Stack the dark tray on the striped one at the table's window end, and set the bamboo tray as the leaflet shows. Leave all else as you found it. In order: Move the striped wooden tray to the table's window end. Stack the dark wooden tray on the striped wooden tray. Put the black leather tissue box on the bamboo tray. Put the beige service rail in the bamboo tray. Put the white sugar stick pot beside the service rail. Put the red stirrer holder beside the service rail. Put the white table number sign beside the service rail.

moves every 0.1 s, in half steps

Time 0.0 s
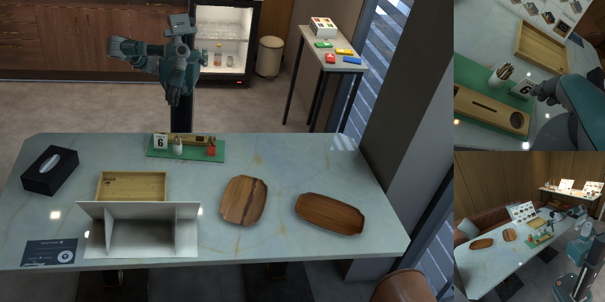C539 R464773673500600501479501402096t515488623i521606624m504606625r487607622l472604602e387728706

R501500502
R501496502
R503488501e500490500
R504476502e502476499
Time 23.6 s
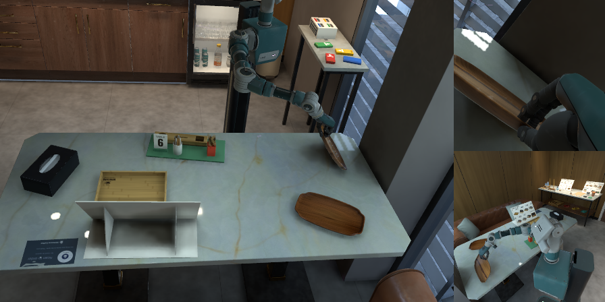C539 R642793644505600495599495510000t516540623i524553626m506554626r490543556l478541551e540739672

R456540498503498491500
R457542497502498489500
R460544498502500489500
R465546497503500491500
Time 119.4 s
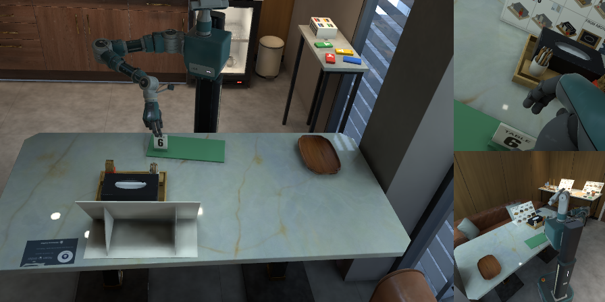C539 R447793633526597499497500400054t515512624i523581626m507581625r490540566l478539560e370735709

R501502502t500501500m500499500
R501520502501500502500t500506500i500494500m500494500
R501538502503500501500t500512500i500488500m500488500
R504544502t500512500i500488500m500488500
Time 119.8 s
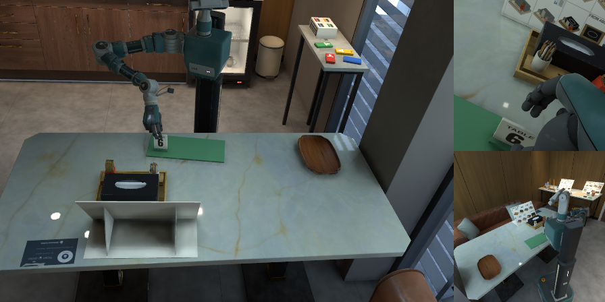C539 R447797633526597500497501400043t515517625i523576626m507575625r490540566l478539560e370737709

R504538502t500510500i500494500m500495500
R503524501t500503500i500495500m500496500
Rt500499500i500498500m500499500
Rt500504499i500495499m500496499
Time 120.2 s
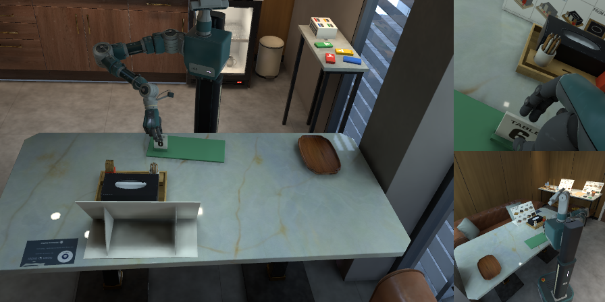C539 R447803633526597500497501400028t515525625i523567626m507568625r490540566l478539560e371740709

Rt500502500i500499500m500499500
Rt500505499i500497499m500498499
Rt500503500i500496500m500496500
Rt500504500i500495500
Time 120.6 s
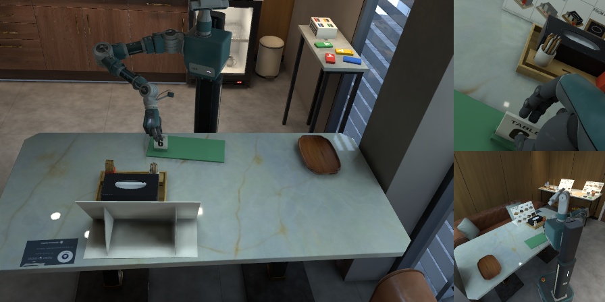C539 R447803633526597500497501400019t515530624i523563625m507564625r490540566l478539560e371740709

Rm500496500
Rt500503500i500495500m500496500
Rt500504500i500495500m500496500
Rt500504500i500495500m500496500
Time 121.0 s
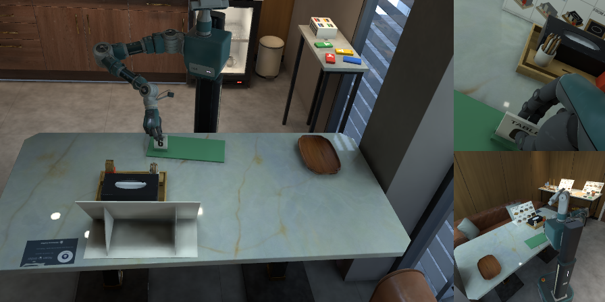C539 R447803633526597500497501400011t515533624i524558625m507560625r490540566l478539560e371740709

Rt500504500i500495500m500496500
Rt500504500i500495500m500496500
Rt500504500i500495500m500496500
Rt500504500m500495500
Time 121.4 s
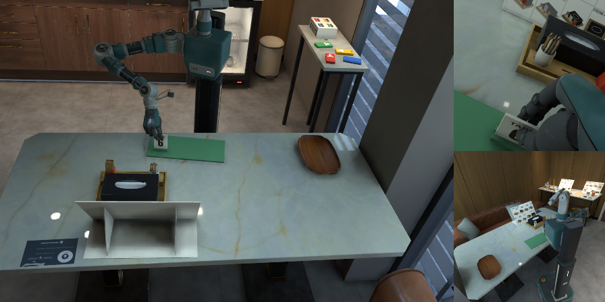C539 R447803633526597500497501400002t515537625i524553626m507554625r490540566l478539560e371740709

Rt500501500i500498499m500498500
Rt500507498i499495498m499498499l501500499
Rt501514495i498493497m499496497r500500497l501500497
Rt502519492i497491496m499494496
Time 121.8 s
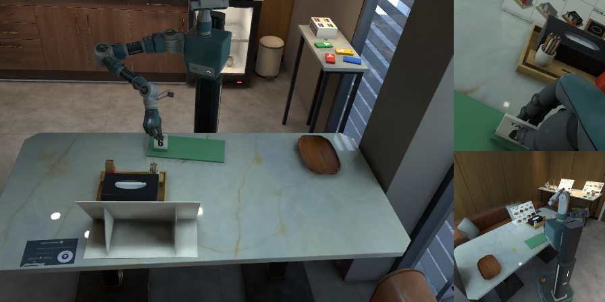C539 R447803633526597500497501400000t515538624i524552626m506553625r490540564l479539558e371740709

Rt502517493r500500497
Rt502517494i498490496m500493497r500500497l501500498
Rl501500498
Rr500500497l500500498
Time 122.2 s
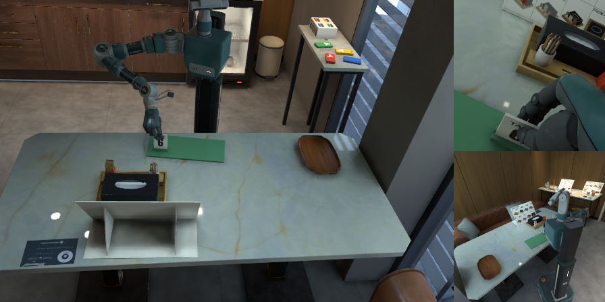C539 R447803633526597500497501400000t515539624i525552626m507553625r490540561l479539555e371740709

R504496502r500501497l500500498
R504474502
R498450494r500501498l500501498
R484450458499498503500e502468484
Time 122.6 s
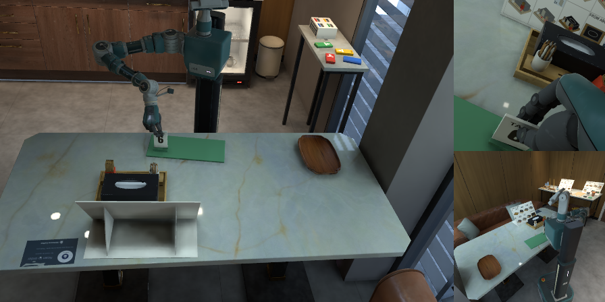C539 R447798633526597500497501400000t515538624i525552626m507553625r490541558l479540553e370738709

R467464417499498506500r500501498l500501498e512468461
R456480390500496507500e520474446
R453488380500496507500
R451492379498496508500r499501499l500501499
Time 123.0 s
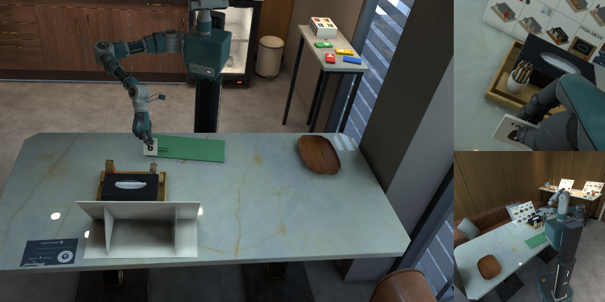C539 R436793608521598501500501400000t515538624i525552625m507553625r490541557l478541551e374733698

R453492380498494508500
R452496383498494508500
R456498390498496508500e547504433
R466508415497498507500e541506446
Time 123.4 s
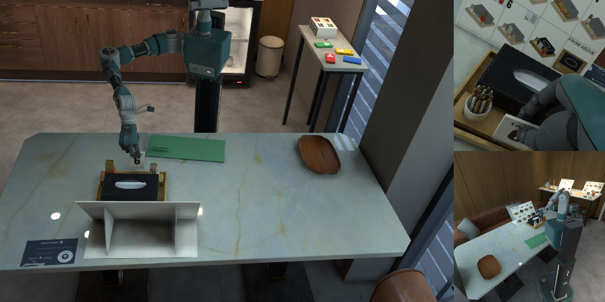C539 R426792583516599501504501400000t515538624i525551625m507553625r490542556l478542551e383733684

R478512445e531510463
R489510476498500504500
hold
hold
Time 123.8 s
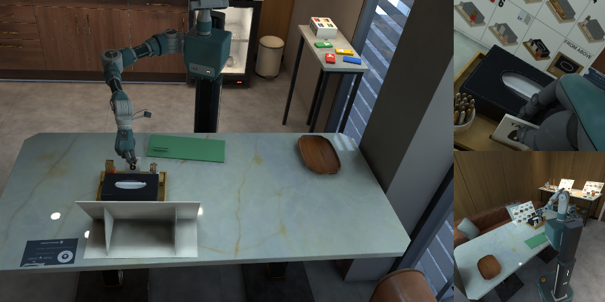C539 R424794578514599500504500400000t515538624i525551625m507553625r490542556l478542551e387733679

hold
R503506501498504501500
R503510501498508504500
R506510501498510504500
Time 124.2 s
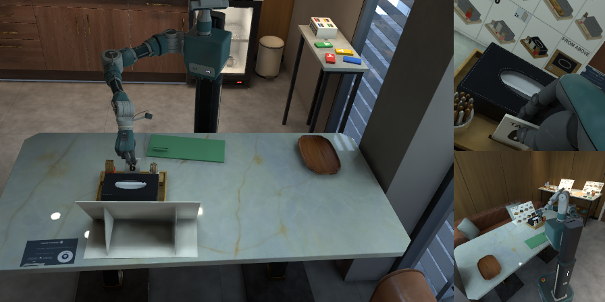C539 R424795578513599499501499400000t515538624i525551625m507553625r490542556l478542551e387734679

R506508501498508504500t503517493r500501500
R503508501
R501508502501502502500
R504506502
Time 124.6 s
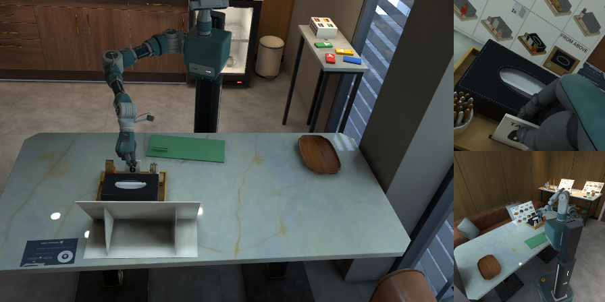C539 R424797578511599498498498400000t516538624i525552625m507553625r490543556l478542551e388734679

R507504503
R508502502
R507502503
R504506502501500497500
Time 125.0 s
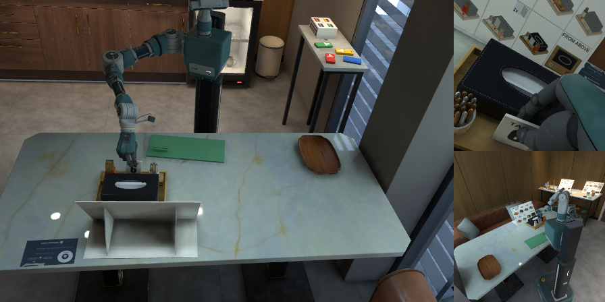C539 R425798578511599498497499400000t516538624i525552625m507553625r490543556l478542551e388735679

R497512502500500493500
R490516499500500488500
R486518500499500484500
R488514500500500486500
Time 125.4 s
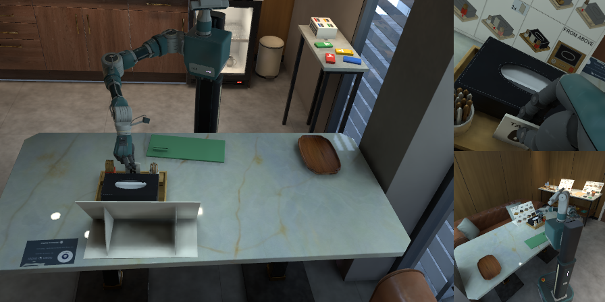C539 R423802578521598499497499400000t516538624i525552625m507553625r490543556l478542551e388738680

R492514503502500492500
R500506500499500496500
R504502502
hold
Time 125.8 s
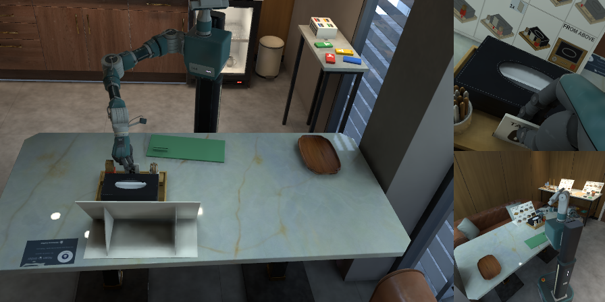C539 R422803578524597499497499400000t516539624i525552625m507553625r490543556l478542551e387740681

hold
Rt502513496i497492498m499494497
Rt501504499i499497499m500498499
Rt500499500i500501500m500501500
Rt500499500i501505501m500502500
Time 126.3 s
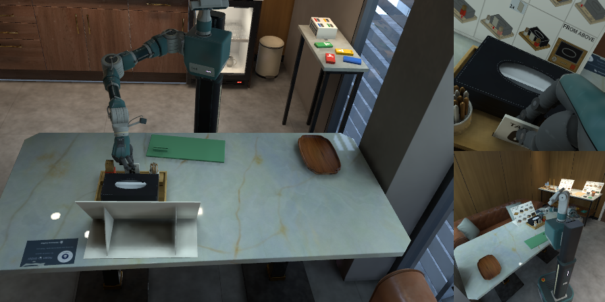C539 R422803578524597499497499400001t515536625i524551626m507553625r490543556l478542551e387740681

Rt500500499i500502499m500503500
Rt500499499i501505500m500503500
Rt500495500i501508499m500506500r500499501l500499501
Rt500493500i500513500m500506500r500499502
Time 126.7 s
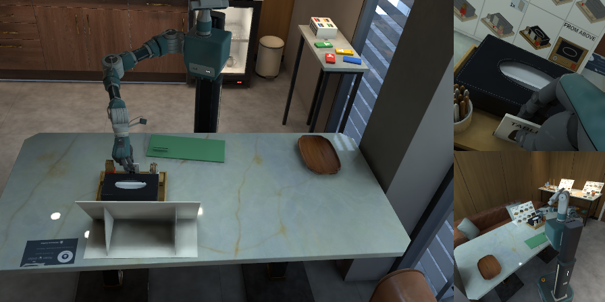C539 R422804578524597499497500400007t515534624i525555626m507557625r490543556l478542551e387740681

Rt500496500i499508499r500498506l501498505
Rt500499500i499503500m499503500r500499504l501499504
Rt500501500r500498504l500500504
Rr500498503l501499504
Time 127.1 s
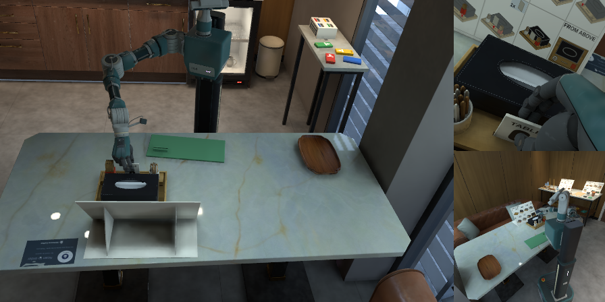C539 R422803578524597499497499400017t515531624i524563625m506562625r490541561l478540556e387740681

Rr500499503l501499504
hold
Rr500501502
R504496502t500496500i500503500m500503500
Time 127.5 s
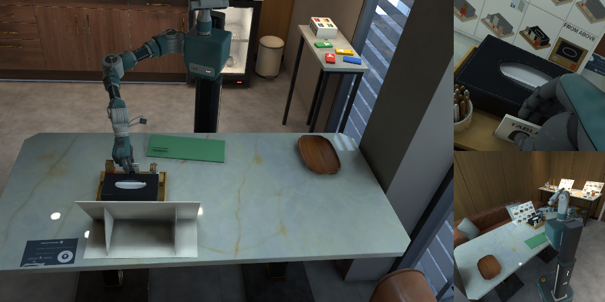C539 R422803578524597499497499400017t515531624i524563625m506563625r490540565l479539559e387740681

R504476502t500491500i500509500m500509500
R503452505t500486500i500514500m500514500e494474499
R502426518t500483500i500517500m500517500r500500501
R503414537t500486500i500514500m500514500
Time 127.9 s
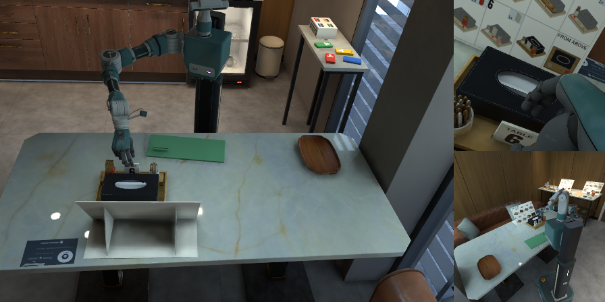C539 R422792580524597499497499400049t515515624i524579626m506579625r490540566l479539560e385735682

R505418559m500508500
R505432573
R505452566
R504468550
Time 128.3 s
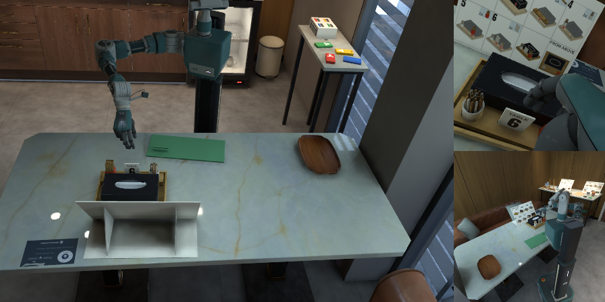C539 R422779594523597498497499400060t515509624i524585625m506584625r490540566l479539560e377728693

R505484526e490488518
hold
hold
hold
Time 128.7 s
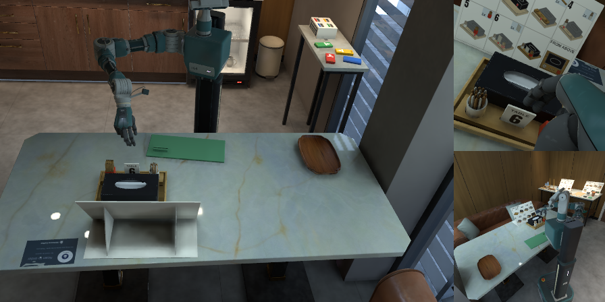C539 R423778595524597499497499400060t515509624i524585625m506584625r490540566l479539560e376727695

hold
hold
hold
hold
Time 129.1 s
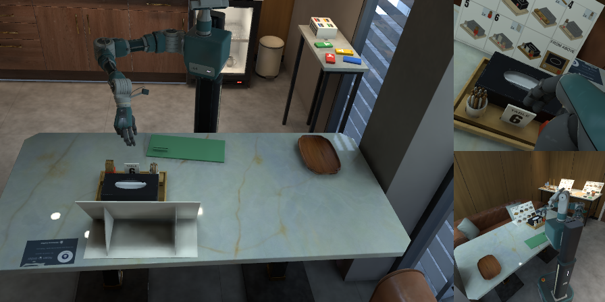C539 R423778595524597499497499400060t515509624i524585625m506584625r490540566l479539560e376727695

hold
hold
hold
hold
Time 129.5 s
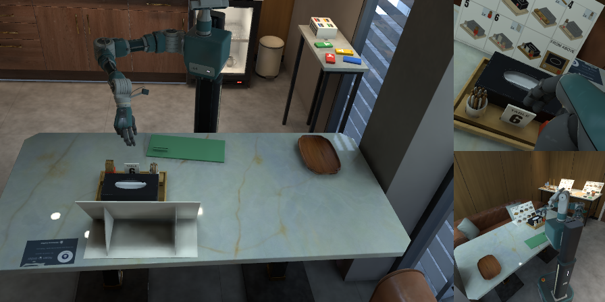C539 R423778595524597499497499400060t515509624i524585625m506584625r490540566l479539560e376727695

done
